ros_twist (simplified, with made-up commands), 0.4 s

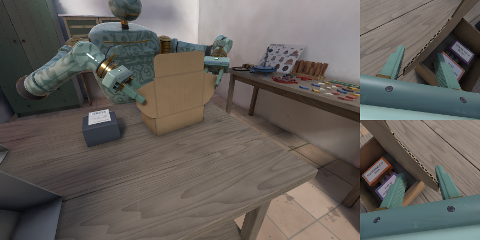R 632 -124 174, 48 61 -63, 79 -62 1, 50. L 649 166 176, 40 -68 -62, -85 -52 2, 51. Base. Camera 1139 -308 365, -73 48 -48, 55 83 -1

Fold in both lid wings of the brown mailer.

right_twist: {linear: {x: -0.002, y: 0.001, z: 0.001}, angular: {x: 0.00, y: 0.00, z: 0.00}}
right_gripper: {position: 0.050}
left_twist: {linear: {x: -0.001, y: 0.001, z: 0.000}, angular: {x: 0.01, y: -0.02, z: -0.01}}
left_gripper: {position: 0.051}
cmd_vel: {linear: {x: 0.000, y: 0.000}, angular: {z: 0.000}}
